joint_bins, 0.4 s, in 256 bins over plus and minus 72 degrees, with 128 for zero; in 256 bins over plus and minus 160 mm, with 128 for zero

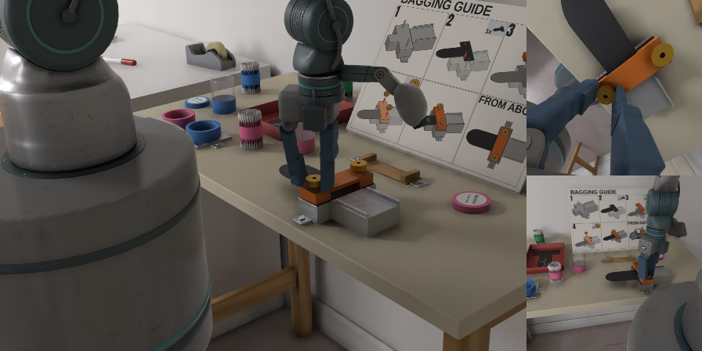R joints 14 38 135 3 7 137, 391 -86 62, 1 1 -100, 44 -90 0, 26. Torso joints 255. Camera -360 -749 514, 63 67 -40, 71 -70 -6

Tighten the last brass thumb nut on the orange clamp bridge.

129 128 129 129 127 162 43 128
